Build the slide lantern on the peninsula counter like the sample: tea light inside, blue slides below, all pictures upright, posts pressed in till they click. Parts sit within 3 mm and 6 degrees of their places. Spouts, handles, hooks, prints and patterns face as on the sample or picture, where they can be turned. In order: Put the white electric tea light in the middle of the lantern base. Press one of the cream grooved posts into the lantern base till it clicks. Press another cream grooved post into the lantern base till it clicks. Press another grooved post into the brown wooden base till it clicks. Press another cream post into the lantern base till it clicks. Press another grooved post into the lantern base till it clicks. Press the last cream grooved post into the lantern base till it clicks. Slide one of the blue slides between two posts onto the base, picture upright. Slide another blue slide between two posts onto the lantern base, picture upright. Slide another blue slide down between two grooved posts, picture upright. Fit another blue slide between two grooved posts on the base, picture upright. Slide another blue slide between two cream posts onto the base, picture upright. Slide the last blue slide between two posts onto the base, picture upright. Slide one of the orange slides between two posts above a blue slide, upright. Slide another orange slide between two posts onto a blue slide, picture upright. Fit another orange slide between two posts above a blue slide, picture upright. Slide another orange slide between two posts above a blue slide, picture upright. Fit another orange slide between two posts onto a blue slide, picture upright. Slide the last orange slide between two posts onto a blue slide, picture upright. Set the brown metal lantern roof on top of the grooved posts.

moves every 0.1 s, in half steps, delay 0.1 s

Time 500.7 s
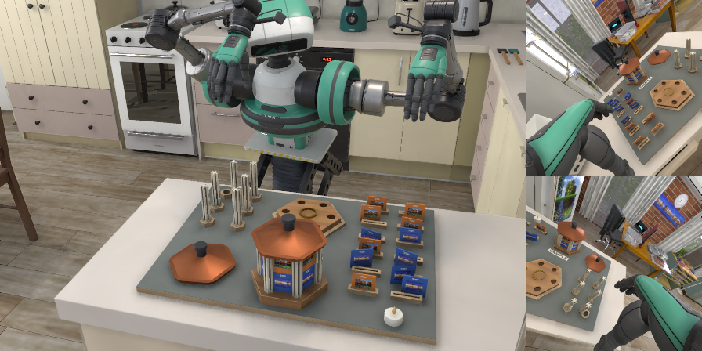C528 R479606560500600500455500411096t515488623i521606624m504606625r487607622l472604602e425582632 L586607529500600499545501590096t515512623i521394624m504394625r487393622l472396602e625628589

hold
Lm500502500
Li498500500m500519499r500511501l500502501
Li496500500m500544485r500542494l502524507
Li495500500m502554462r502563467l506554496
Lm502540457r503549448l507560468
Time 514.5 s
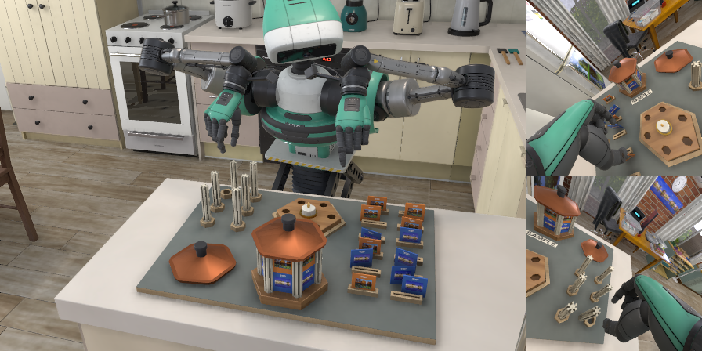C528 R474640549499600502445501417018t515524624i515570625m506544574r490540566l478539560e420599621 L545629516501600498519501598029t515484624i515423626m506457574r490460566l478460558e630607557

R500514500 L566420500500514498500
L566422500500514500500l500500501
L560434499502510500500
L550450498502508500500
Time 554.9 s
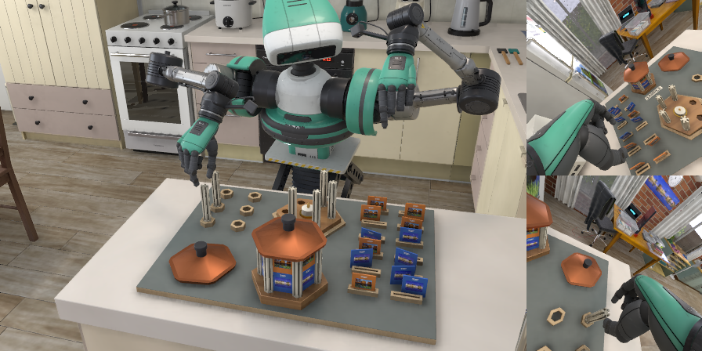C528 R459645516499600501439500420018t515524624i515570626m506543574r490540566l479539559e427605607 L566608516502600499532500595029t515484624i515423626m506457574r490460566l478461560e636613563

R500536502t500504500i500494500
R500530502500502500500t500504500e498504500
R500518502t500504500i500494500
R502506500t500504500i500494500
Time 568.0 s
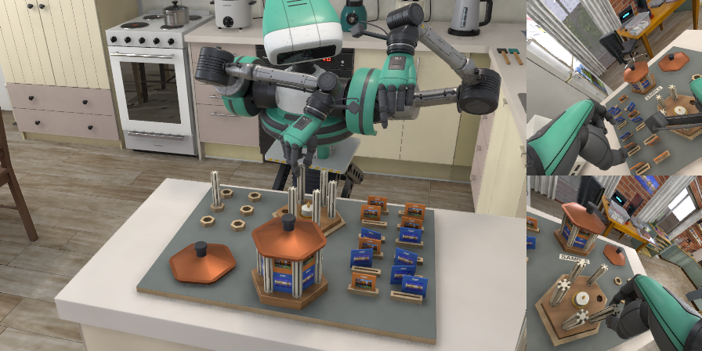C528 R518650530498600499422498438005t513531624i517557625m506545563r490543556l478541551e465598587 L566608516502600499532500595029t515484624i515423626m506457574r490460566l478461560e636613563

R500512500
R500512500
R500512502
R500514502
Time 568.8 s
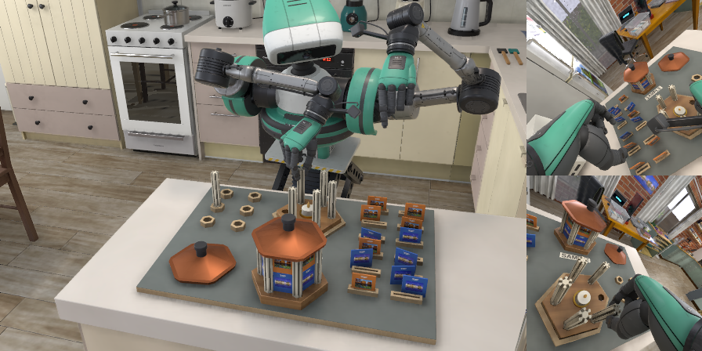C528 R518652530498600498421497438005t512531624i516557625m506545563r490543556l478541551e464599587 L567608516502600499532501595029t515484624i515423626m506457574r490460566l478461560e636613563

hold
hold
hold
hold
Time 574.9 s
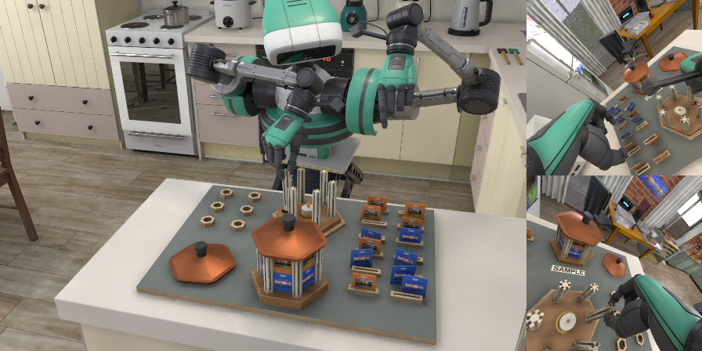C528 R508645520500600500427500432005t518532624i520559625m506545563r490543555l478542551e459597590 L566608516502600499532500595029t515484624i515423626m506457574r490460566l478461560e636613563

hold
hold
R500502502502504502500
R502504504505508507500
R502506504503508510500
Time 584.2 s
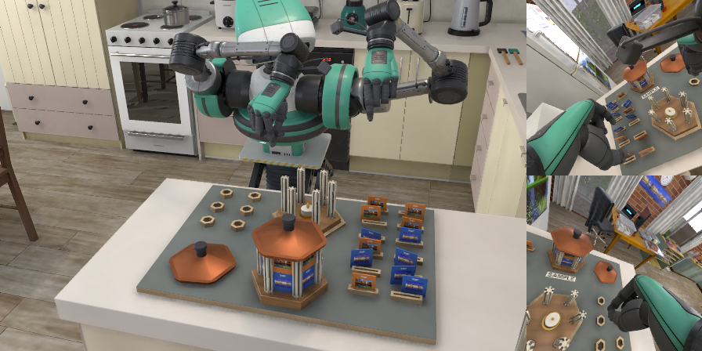C528 R500626524501600500434500425000t511542623i517549625m506544572r490540564l479539558e447590589 L558608528502600499518501598029t515484624i515423626m506457574r490460566l478461560e622613583

Rt504499500i501500500m500500497r500500497
Rm500500497r500500497l500500498
Ri499499499m500500497r500501498l500500498
Ri500498499l500501499
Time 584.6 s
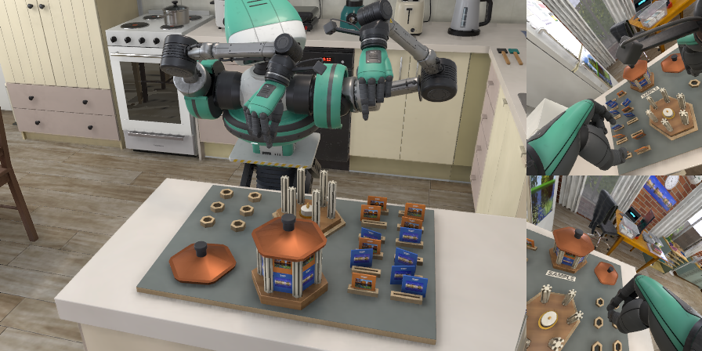C528 R500626524501600500436501423000t513540623i518550625m506544569r490540560l479540555e443590587 L558608529502600499515500599029t515484624i515423626m506457574r490460566l478461560e618613587

hold
Rm500500501r500500501l500500501
hold
hold
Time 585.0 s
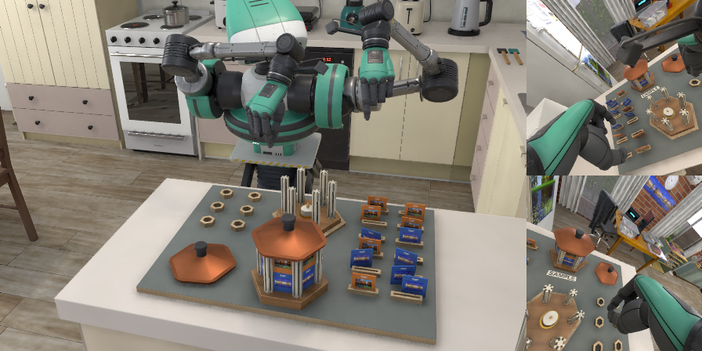C528 R500626524501600500436500423000t513540623i518551625m506544567r490541560l478541554e443590587 L558608529502600499515500599029t515484624i515423626m506457574r490460566l478461560e618613587

hold
hold
R481490510500498500500 L499504488500502500500
R460480521e460478521 L499512474498504500500
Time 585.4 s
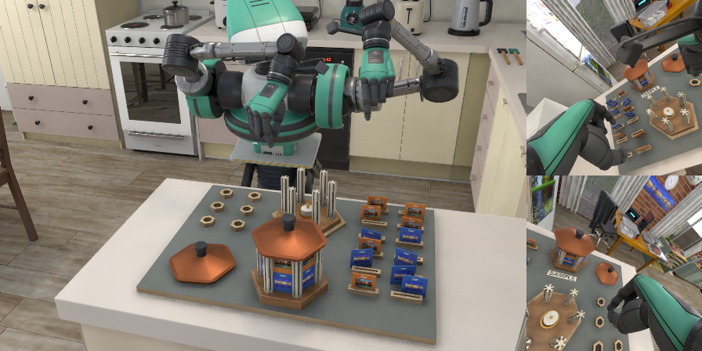C528 R500626524501600500436500423000t513540623i518551625m506544568r490541560l478540555e442589587 L558608529502600499515500599029t515484624i515423626m506457574r490460566l478461560e618613587

R433472532500496500500e432468538 L497532456498508500500
R416474542500492500500e413472544 L497554442496512500500
R405478547500492500500 L498570432496516502500
R403478547502492500500 L498576428494518503500
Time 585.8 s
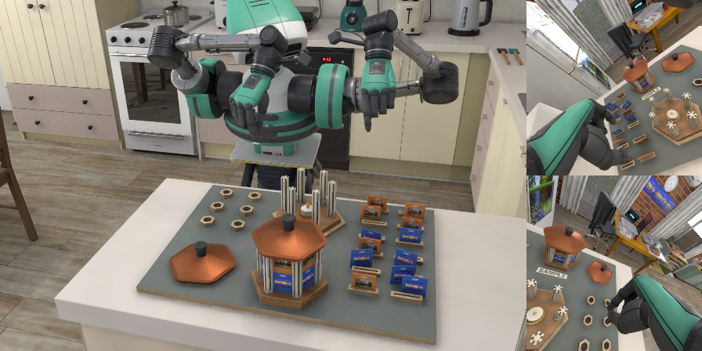C528 R489622530501600500439500421000t513540623i518551625m506544568r490541560l478540555e431585593 L558614521501600498520501598029t515484624i515423626m506457574r490460566l478461560e618615586

R403482549502492500500 L498580428494518503500
R403480549502492502500 L500582428494516503500
R403482549502492502500 L500582430494516503500
R403482549502492502500 L500582430494516503500
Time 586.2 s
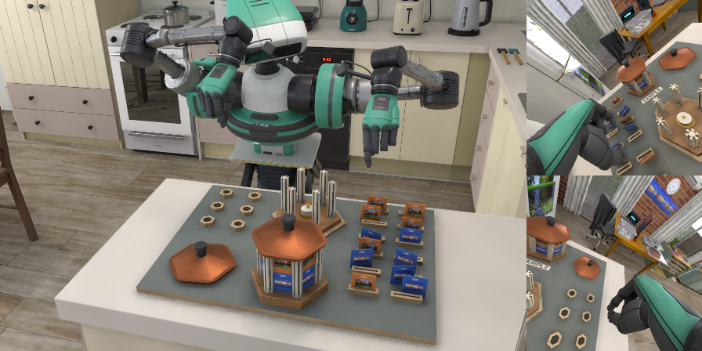C528 R467617540501600500444500417000t513540623i518551625m506544568r490541560l478540555e406587606 L557632504500600495533505594029t515484624i515423626m506457574r490460566l478461560e619620585

R403482549500492500500e422524571 L498582432494518505500
R403482549500492500500 L499582436494518505500
R403484549502492500500 L500576448494514503500
R403484547502492502500 L500568462494510503500
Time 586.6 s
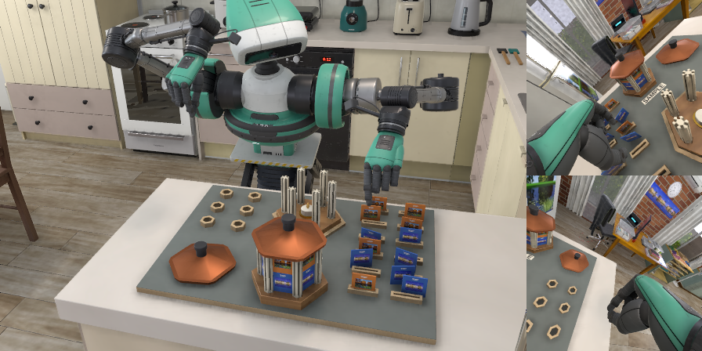C528 R449614549501600500448500414000t513540623i518551625m506544568r490541560l478540555e394591617 L557646492497600493543507590029t515484624i515423626m506457574r490460566l478461560e618621583

R401482548500492502500 L500550480496508502500
R403482549500492502500 L499532492
R403484551500492500500e462544575 L502514500498500500500
R403486549502492500500e470544572 Lt500497500i500504500
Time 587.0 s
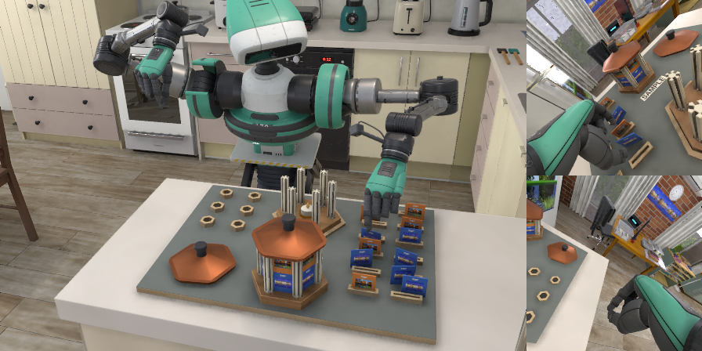C528 R430611559500600500453500411000t513540623i518551625m506544568r490541560l478540555e383600631 L557657487495600491548510587029t515484624i515423626m506457574r490460566l478461560e617622581

R403486549502492500500e476546567 Lt500491500i500510500
R405486547500492502500 Lt500488500i500513500
R412488542500494502500 Lt500489500i500512500
R428494537500494502500 Lt500491500
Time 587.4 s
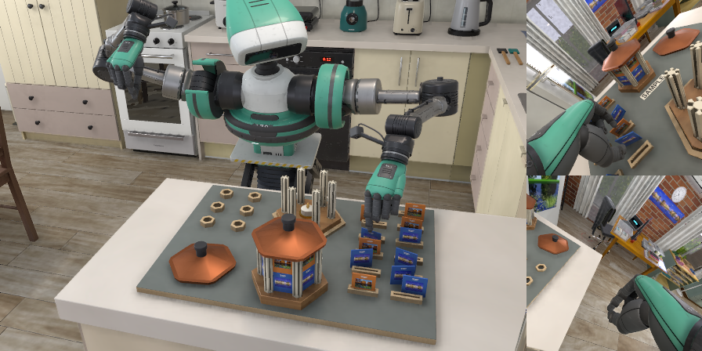C528 R410608569501600500459501409000t513540623i518551625m506544568r490541560l478540555e377610645 L557658487496599491548510587017t515476624i515431626m506457574r490460566l478461560e617623582

R454506523t501502499i500497499 Lt500496500
R479514510 Lt500501500i500502499
R496512502 Lt500499500
Rt502503500
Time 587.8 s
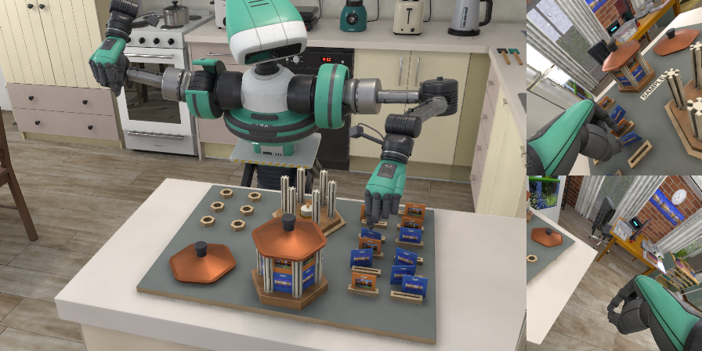C528 R399609574500600500461500408000t513540623i518550625m506544568r490541560l478540555e376616652 L557658487496599491548510587006t515469625i515439626m506457574r490460566l478461560e617623582

R500500500
hold
hold
L498512500500502500500
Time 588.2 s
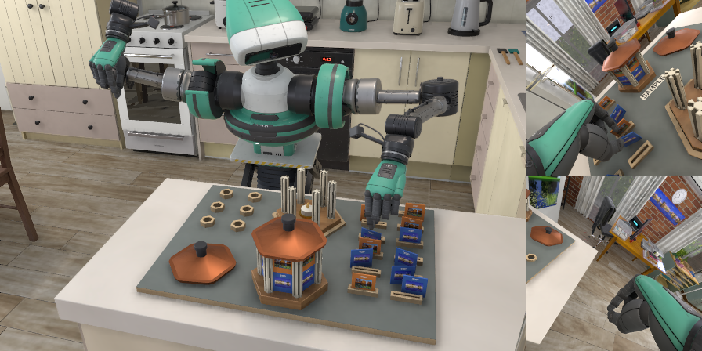C528 R399610574500600500461500408000t513540623i518550625m506544568r490541560l478540555e376617652 L557658487496599491548510587005t515468625i516440625m506456574r490460566l478461560e617623582

L496524500t500497500i500501501
L498530500t500495500i501503501
L498524500t500495500i501505500
L500514502t500495500i501507500
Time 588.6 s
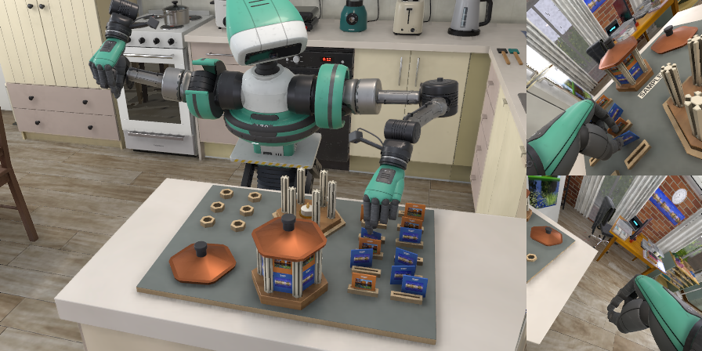C528 R399610574500600500461500408000t513540623i518550625m506544568r490541560l478540555e376617652 L556662487496599491549510587002t515465625i516441626m506456574r490460566l478461560e617623582

Rt501502499 Lt500495500i501506500
Lt499495500i500505499
Ri500498499 Lt500497499i500505498
Lt501493497i501508497m500500497r500500497l501500498
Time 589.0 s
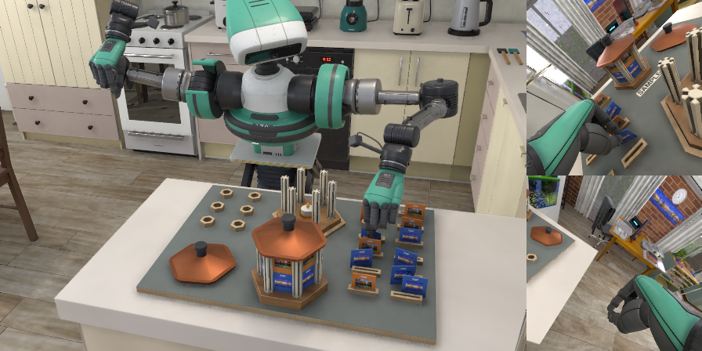C528 R399610574500600500461500408000t513540623i518550625m506544568r490541560l478540555e376616652 L556664487496599491549510587000t515461625i517446626m506456574r490460566l478461560e618624582

hold
L500500500t501492497i501508497m500500497r500500497l501500497
L500490502500504498500i501508498m500500497r500500497
L503472508498508498500m500500497r500500497l500500498
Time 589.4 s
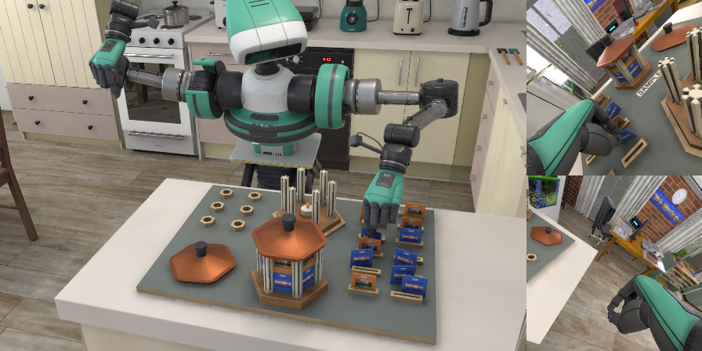C528 R399610574500600500461500408000t513540623i518551625m506544568r490541560l478540555e376616652 L556664487496599491549510587000t515460624i516447626m506456571r490460564l479460558e618624582

L505452524498516498500t501493498m500500497r500500497l500500498
L503442546498526496500
L497438563497532494500m500500497r500499498l500499498
L490440572497536494500
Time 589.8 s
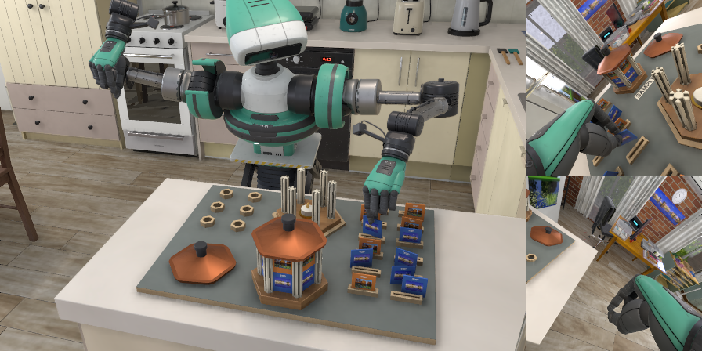C528 R399610574500600500461500408000t513540623i518551625m506544568r490541560l478540555e376616652 L557656491496599490558510581000t515461625i516448626m506456567r490460560l479460555e619625584

L480442573497536494500
L472442570495536494500m500499500r500499499l500500499
L462444569496536496500
L453446566496538496500
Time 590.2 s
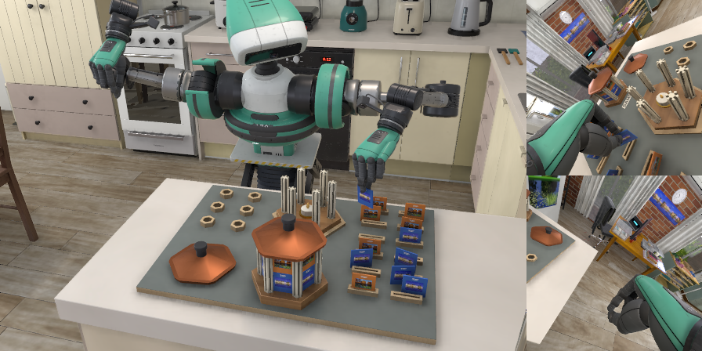C528 R399610574500600500461500408000t513540623i518551625m506544568r490541560l478540555e376616652 L554644505498599487576510564000t515461625i516448626m506456565r490459559l478459553e621627588

L446450559498536496500
L439452551496536496500
L438462539496532498500
L447474526498524498500e485472478
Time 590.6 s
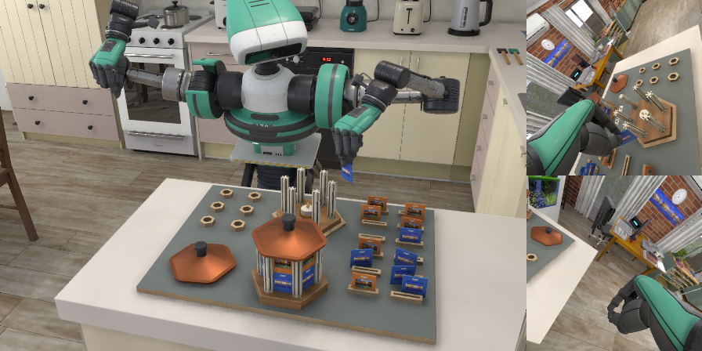C528 R399610574500600500461500408000t513540623i518551625m506544568r490541560l478540555e376616652 L543634517497599484590510543000t515461625i516448626m506455566r490459558l478460553e620623587

L463492514500514500500
L483508506500506500500
L496512500
hold
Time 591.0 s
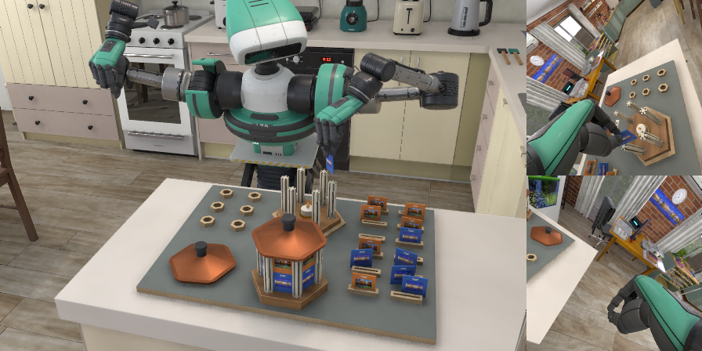C528 R399610574500600500461500408000t513540623i518551625m506544568r490541560l478540555e376616652 L535631521496598483594509532000t515461625i516448626m506455566r490459558l478460553e618619584

hold
hold
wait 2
L500500500500500502500
L498502500503498506500
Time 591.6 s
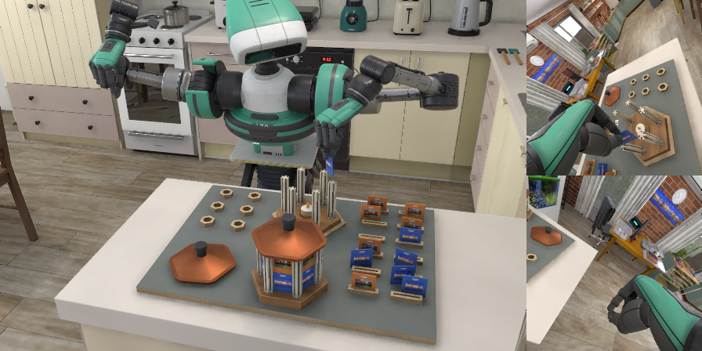C528 R399610574500600500461500408000t513540623i518551625m506544568r490541560l478540555e376616652 L535632521496598483594509532000t515461625i516448626m506455566r490459558l478460553e618620584

L496506500503498506500
L498506500
L500506500
L500508500
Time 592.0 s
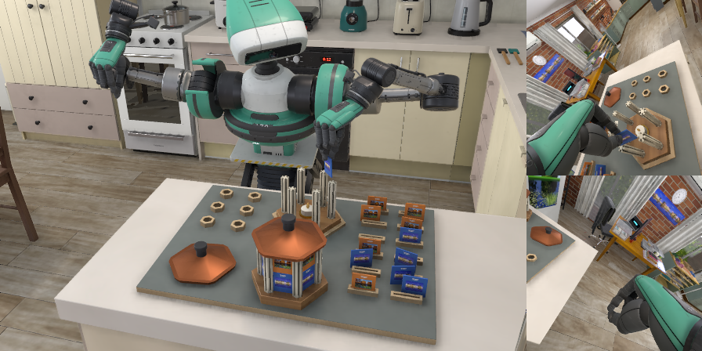C528 R399610574500600500461500408000t513540623i518551625m506544568r490541560l478540555e376616652 L535633521493599484594512533000t515461625i516448626m506455566r490459558l478460553e619621585

L498510502
L498506504
L500504504502500502500
L502506500506500501500
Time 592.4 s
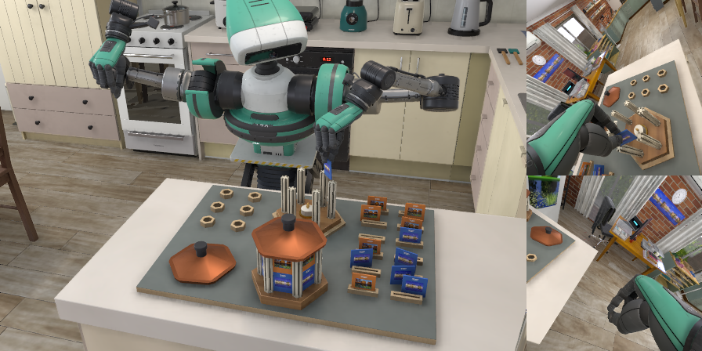C528 R399610574500600500461500408000t513540623i518551625m506544568r490541560l478540555e376616652 L534635521493599484594512533000t515461625i516448626m506455566r490459558l478460553e619622585

L502510496508500503500
L501510494508500503500
L501510494508500501500
L501510494
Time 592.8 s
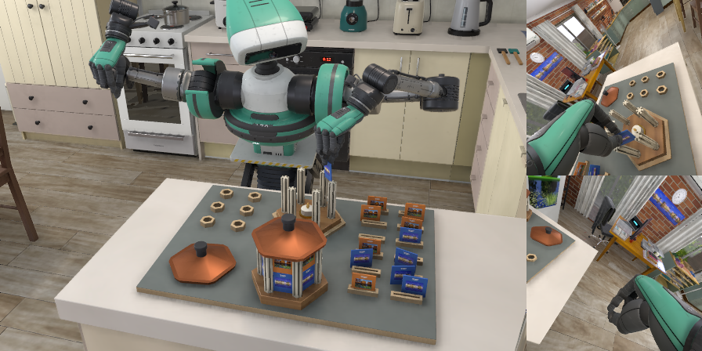C528 R399610574500600500461500408000t513540623i518551625m506544568r490541560l478540555e376616652 L535637521492599489594512533000t515461625i516448626m506455566r490459558l478460553e619622585

L502508496
L502504496
hold
L500500500
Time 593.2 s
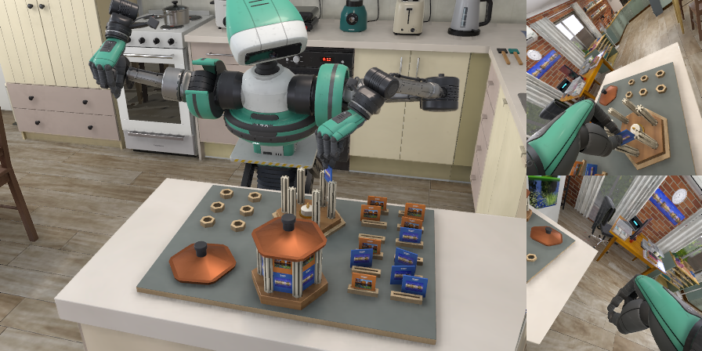C528 R399610574500600500461500408000t513540623i518551625m506544568r490541560l478540555e376616652 L535638520492599491594511533000t515461625i516448626m506455566r490459558l478460553e619621584

Lt502491497i501506498r500499500
hold
L500502500496500498500
L498508502491500493500
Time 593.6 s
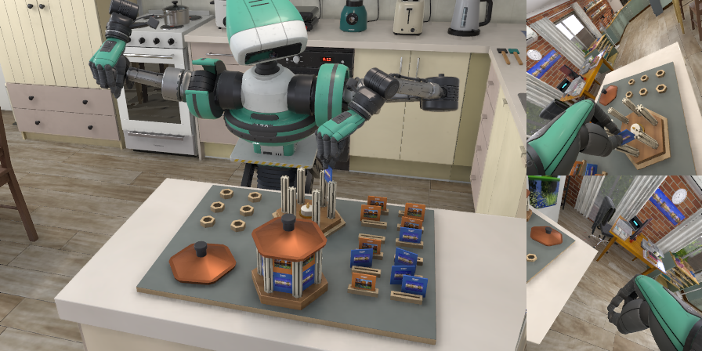C528 R399610574500600500461500408000t513540623i518551625m506544568r490541560l478540555e376616652 L535639520492599491594511533000t515461625i517448626m506455566r490458558l478460553e619621584

L496518504486500487500
L496526504482502480500
L496532504477502476500
L496534504475502475500
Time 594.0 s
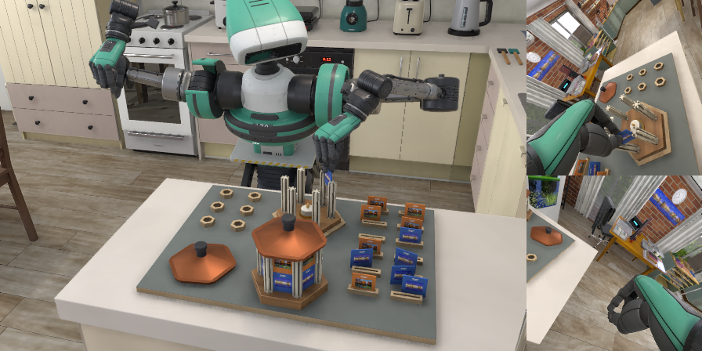C528 R399610574500600500461500408000t513540623i518551625m506544568r490541560l478540555e376616652 L535642520500598483594506532000t515462625i517449626m506455566r490458558l478460553e619622585

L494532505475502475500
L496530504477504476500
L496532504482502482500
L498536502489502489500
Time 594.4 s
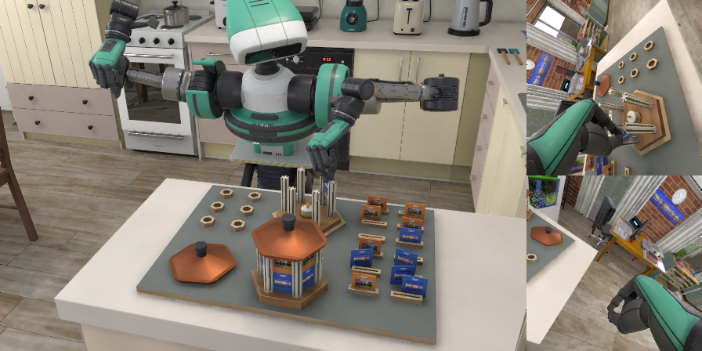C528 R399610574500600500461500408000t513540623i518551625m506544568r490541560l478540555e376616652 L535648520516593466595495531000t516462625i517449626m506455566r490458558l478460553e619622584

L500538502495500494500
L500538502
L500532500t500495499i500502500
L500522500t500501500i500499500
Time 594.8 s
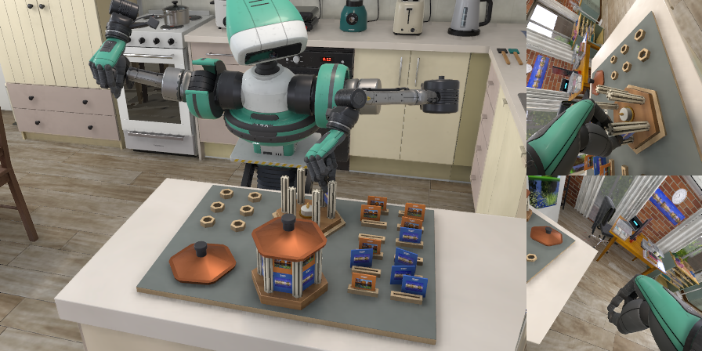C528 R399610574500600500461500408000t513540623i518551625m506544568r490541560l478540555e376616652 L535655520521590462595491531000t516462625i517449626m506455566r490458558l478460553e619623585

L500512502
Lt500502500i500499500
L500502500t500502500i499499501
Lt500503500i499498501
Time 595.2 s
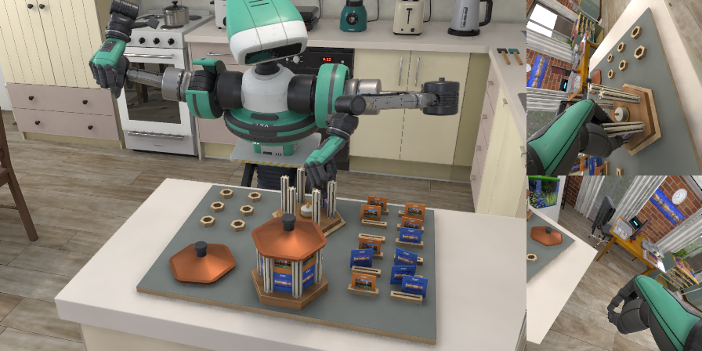C528 R399610574500600500461500408000t513540623i518551625m506544568r490541560l478540555e376616652 L534658520521590462595491531000t515464625i516447626m506455565r490458558l478460553e619624585

Lt500505500i499493500m500500502r500500502l500500502
Lt500503499m500500503l500500503
Lt500500499m500502507l500500503
Lt500499500m500502508r500500502l500500503
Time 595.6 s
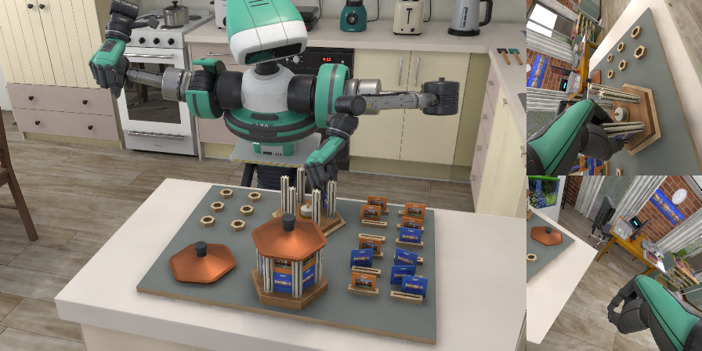C528 R399610574500600500461500408000t513540623i518551625m506544568r490541560l478540555e376616652 L534659520521590462595491531005t515468625i516442626m506455567r490458560l478460555e619624585

L500496502i500500499m500500506
L500478502m500499507r499500502
L500458500m500499504r499500502l501500501
L500440498m500500502
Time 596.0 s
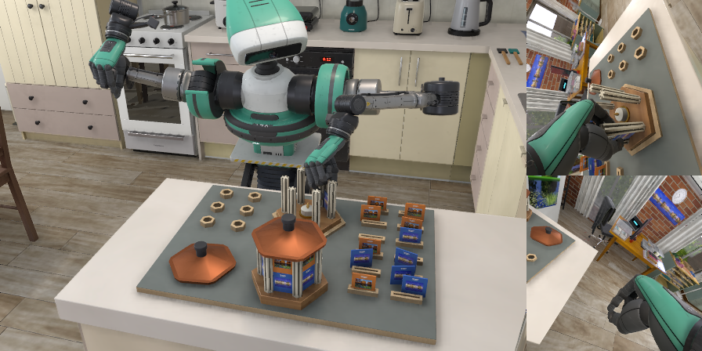C528 R399610574500600500461500408000t513540623i518551625m506544568r490541560l478540555e376616652 L535657520521590462595491531004t515467625i516440625m506456576r490458562l478460557e619624585

L500434498i500499501m500500498r500500502
L503434494500498500500l500501501
L509442487502494502500m500501498r500501501
L524462463507484507500m500500498r500501501
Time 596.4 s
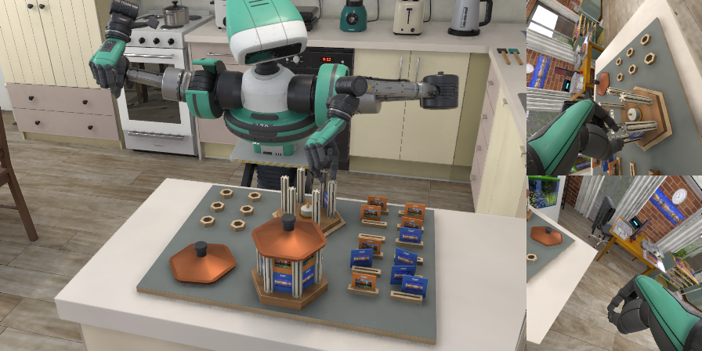C528 R399610574500600500461500408000t513540623i518551625m506544568r490541560l478540555e376616652 L535643519521590462594491532005t515467625i516439626m506456576r490458564l478460559e618618583

L541484439511476511500
L552504424514472515500r500501501
L555514417512470515500e494508487
L557520417510468515500
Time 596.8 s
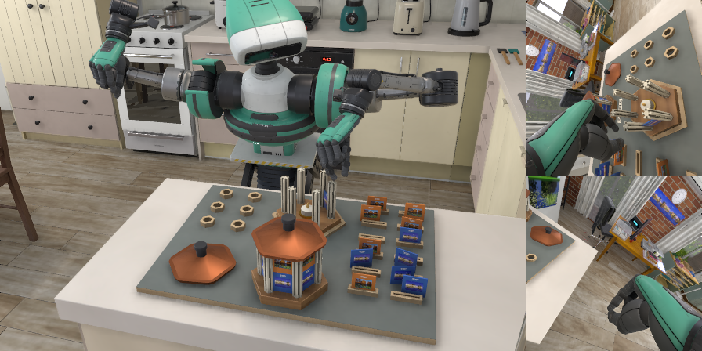C528 R399610574500600500461500408000t513540623i518551625m506544568r490541560l478540555e376616652 L542641510519594471590495544005t515467625i516439626m506456574r490459565l478461559e617617583

L557524419510468515500
L557524419508468517500
L557526421508466517500
L557526421506466519500
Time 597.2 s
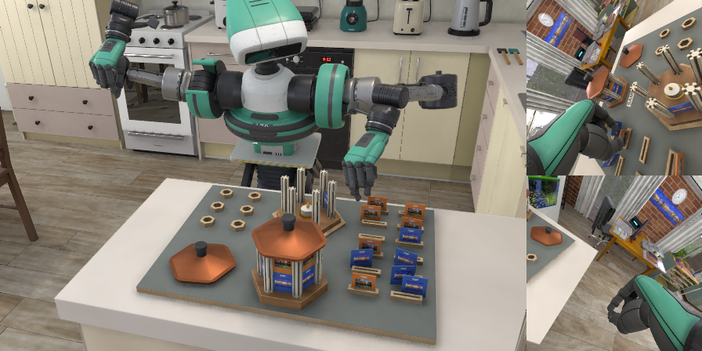C528 R399610574500600500461500408000t513540623i518551625m506544568r490541560l478540555e376616652 L553645493513598482578501562005t515467625i516439626m506456574r490460566l478461559e615618580

L557528421506468519500
L557530421504468520500
L554530423504470518500
L547528434502474516500
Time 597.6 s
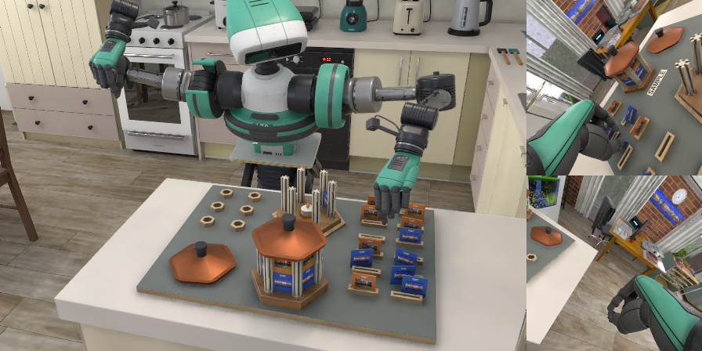C528 R399610574500600500461500408000t513540623i518551625m506544568r490541560l478540555e376616652 L564651478503599490562506578005t515467625i516439626m506456574r490460566l478461559e613617576

L536526449501478512500
L521522473
L507520491498496502500
L500512500
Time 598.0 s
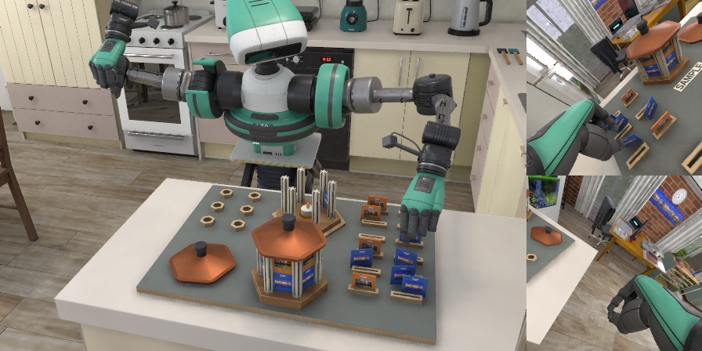C528 R399610574500600500461500408000t513540623i518551625m506544568r490541560l478540555e376616652 L571656467495600492549510587005t515467625i516439626m506456574r490460566l478461559e610617572

hold
hold
hold
hold
L500512500
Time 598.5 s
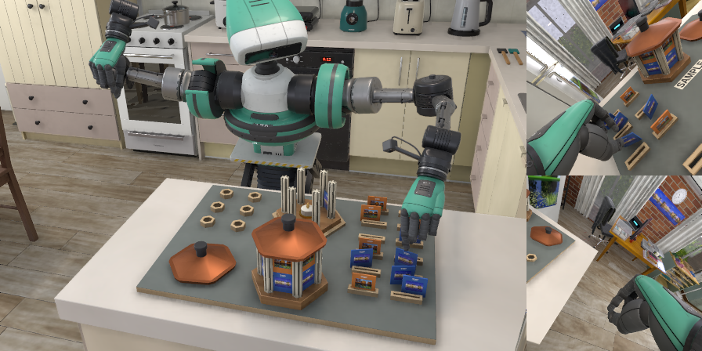C528 R399610574500600500461500408000t513540623i518551625m506544568r490541560l478540555e376616652 L571658467495599491549511587005t515467625i516439626m506456574r490460566l478461559e610618572

L500524500500502500500t500496500i501505500
L500532500t500494500i501507500
L500524500i501508499
L500514500t500494500i501507499
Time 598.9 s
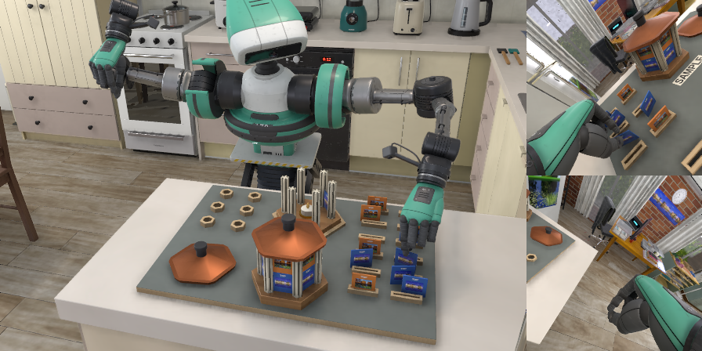C528 R399610574500600500461500408000t513540623i518551625m506544568r490541560l478540555e376616652 L571662467495599491550510586000t515463625i516444626m506456574r490460566l478461559e610619572

L500504500t500495499i500504499
Rt502502500 Lt500495498i500505498m500500499l501500500
Lt501494497i501508497m500500497r500500497l501500498
Lt501492497i501506498
